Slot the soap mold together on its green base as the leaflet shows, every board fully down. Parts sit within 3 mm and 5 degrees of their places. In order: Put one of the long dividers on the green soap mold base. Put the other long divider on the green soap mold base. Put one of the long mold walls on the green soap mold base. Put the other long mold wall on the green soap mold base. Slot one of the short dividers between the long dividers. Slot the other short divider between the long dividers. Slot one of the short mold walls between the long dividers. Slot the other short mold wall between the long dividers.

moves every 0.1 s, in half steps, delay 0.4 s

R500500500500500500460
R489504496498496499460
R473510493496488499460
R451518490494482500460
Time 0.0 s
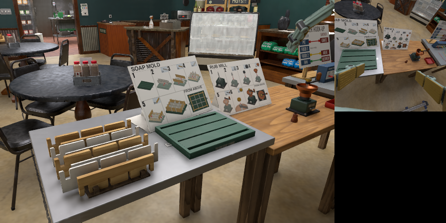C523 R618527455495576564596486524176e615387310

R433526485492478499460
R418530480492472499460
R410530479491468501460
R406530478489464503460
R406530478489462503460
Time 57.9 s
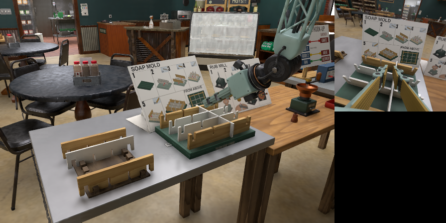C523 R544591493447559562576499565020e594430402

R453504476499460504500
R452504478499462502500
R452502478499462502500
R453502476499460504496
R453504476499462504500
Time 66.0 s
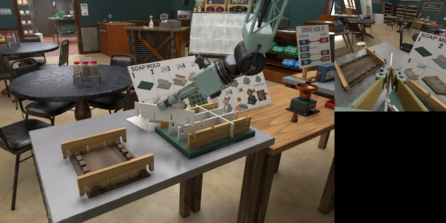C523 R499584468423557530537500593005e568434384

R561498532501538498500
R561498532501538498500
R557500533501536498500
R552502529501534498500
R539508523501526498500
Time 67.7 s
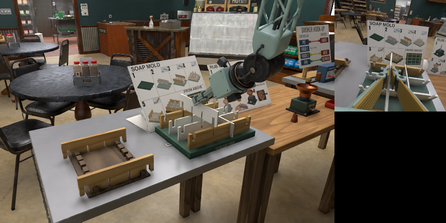C523 R531586484456557569585500553005e570429379

R497524501
R498526499
R500530500
R500532500
R500530500
R500526500
R500526500
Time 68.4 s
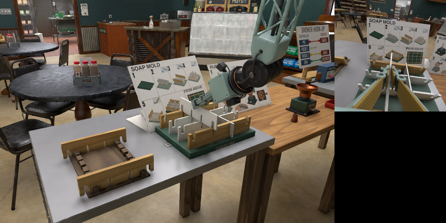C523 R531590484456557569585500553005e570432382

R500526500
R500524500
R500522500
R500520500
R500512500
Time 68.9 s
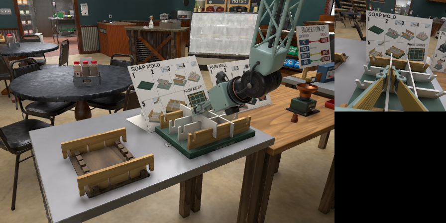C523 R531598484456557569585500553005e570438388

R500506500
hold
hold
R500500500
hold
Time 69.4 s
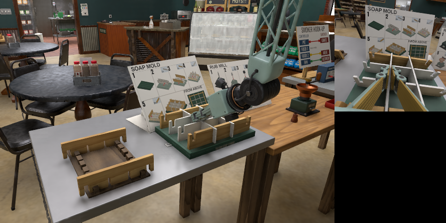C523 R531604484456557570585500553005e570442392

hold
hold
R500500500500500500514
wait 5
R500494500
R500478500
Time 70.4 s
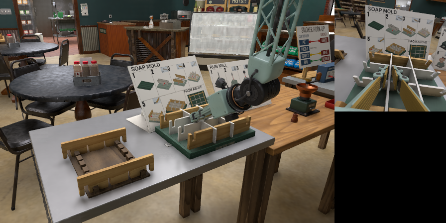C523 R531604484456557569585500553020e570442392

R497458497500498500500
R488438484500490500500
R476440469498482499500
R464466455498472499500
R454492447500464500500
R453504443500460500500
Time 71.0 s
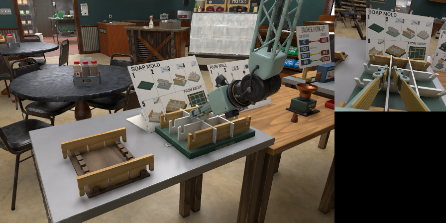C523 R530599484456557569584500554020e570438389

R452502439500460500500
R452504441497460501500
R450506440497458501500
R452504441497458501500
R452504441497460501500
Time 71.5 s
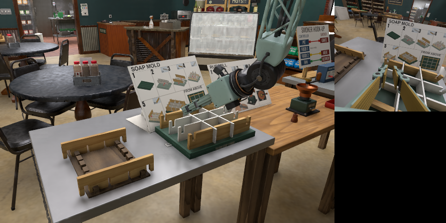C523 R521591472442558557569498572020e572432382

R452504441497460501500
R450504440497458501503
R452504441497458501503
R454504441497460501503
R452504441497460501500
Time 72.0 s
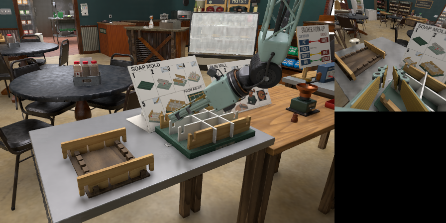C523 R508591457427559534541498591020e572432383

R452504441498460499500
R452504441498460499500
R452502439497460501500
R452504441498462499500
R452504441498462499500
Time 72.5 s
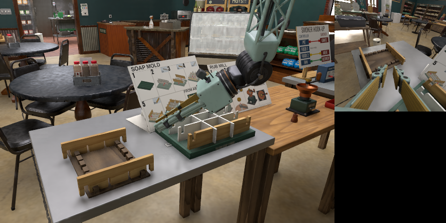C523 R495592441420560507507498600023e567435385

R452504441498462499500
R450510440496462499500
R444518438497466501500
R444528446497472501500
R456530461497484501500
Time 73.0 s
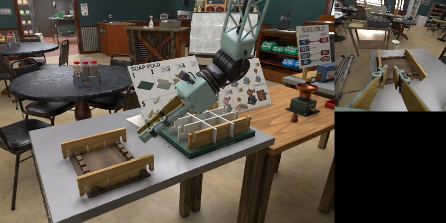C523 R482592425423561479472498596023e557438386

R474524477500492500500
R490512491
hold
R500498500499502502500
hold
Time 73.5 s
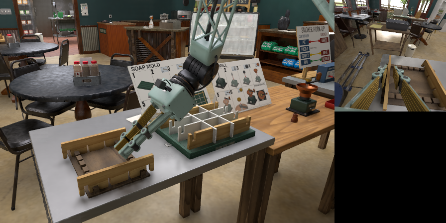C523 R468598411433561459448500585023e542444389

hold
hold
R496516499
R493530496
R488536492
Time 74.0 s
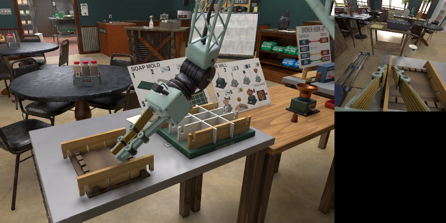C523 R467599410432561458447500585023e541445389

R488530490
R493522496
R498514499
R502506501
R500504500
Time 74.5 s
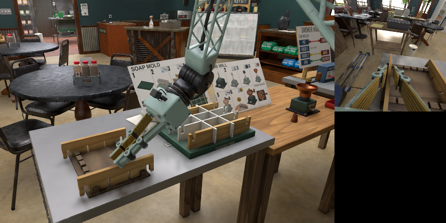C523 R466604409432561458447500585023e539449392

hold
R500500500501500498477
hold
hold
hold
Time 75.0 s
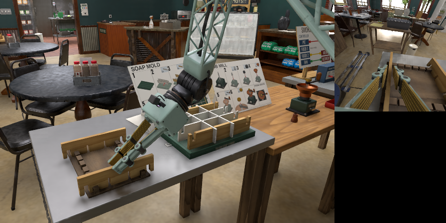C523 R465608408432561458447500585023e538451393

hold
hold
R500498500
R500478500
R502454501
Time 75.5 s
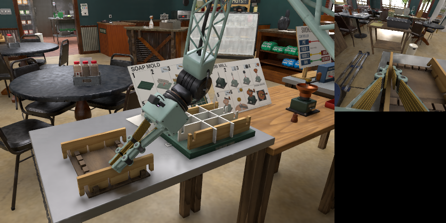C523 R465608408433561458447500585011e538451393

R511428506
R523414514
R543416530497504501500
R559430546497510501500
R568458562497520503500
R574482572499528504500
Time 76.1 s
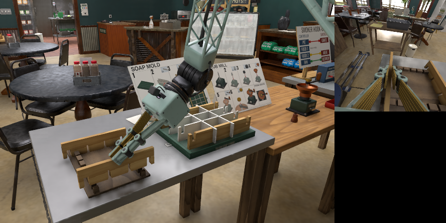C523 R465599409433562459448499585011e540444388

R576498577499534502500
R578500577500536500500
R576500577501538498500
R576500577501538498500
R576500577503538499500
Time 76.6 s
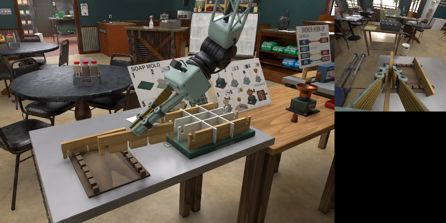C523 R481584422427561469460500592011e555435383

R578500579503538499500
R578500577501538498500
R578500577501538496500
R578500577503538497500
R578500577503538499500
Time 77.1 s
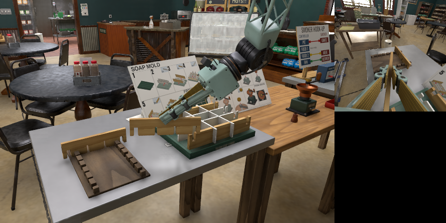C523 R502584442420560494493500600011e572434384

R578500579503540499500
R578500579501540498500
R576500577501540496500
R578500577503540497500
R578500577503540499500
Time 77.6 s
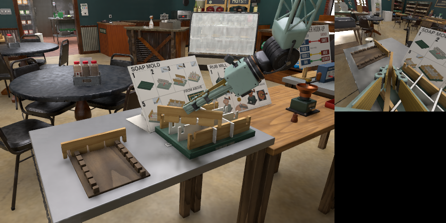C523 R524584463423560520525501597011e585433383

R578500577501540498500
R578500577501540496500
R578498577503540497500
R574498576503538497500
R569500568503536497500
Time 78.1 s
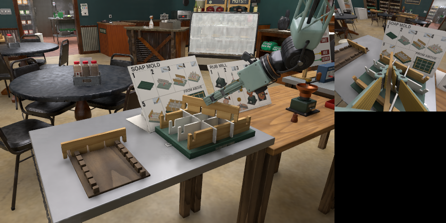C523 R545584484434560545557501582011e592434383

R551506550501528498500
R531512533501520498500
R513512517
hold
R498500499503502499500
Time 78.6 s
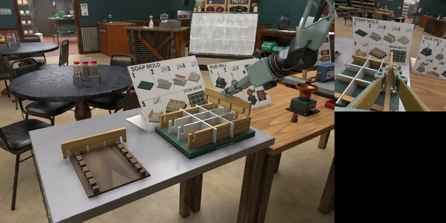C523 R566584504451561563580501561011e596435384

hold
R500500500
R500500500
R500506500498500499500
R500516500
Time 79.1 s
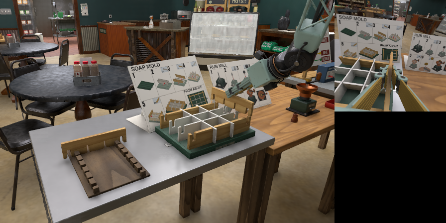C523 R570586508458560568585500553011e595437386

R500524500
R498528499
R498530499
R500530500
R500528500
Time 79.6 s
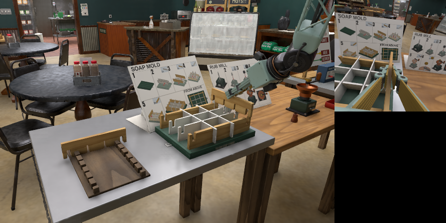C523 R570587508458561567585500553011e595438387

R500526500
R500526500
R500528500500502500500
R500526500
R500522500
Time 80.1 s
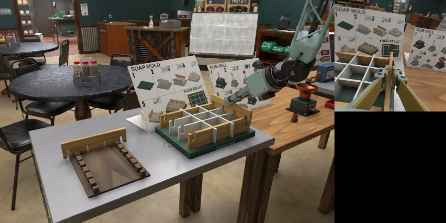C523 R570595508458561567585500553011e596443391

R500516500
R500514500
hold
hold
R500500500
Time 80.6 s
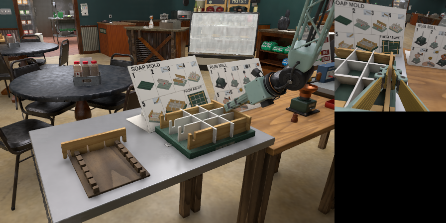C523 R570602508458561568585500552011e596447395

hold
hold
hold
R500500500500500500515
hold
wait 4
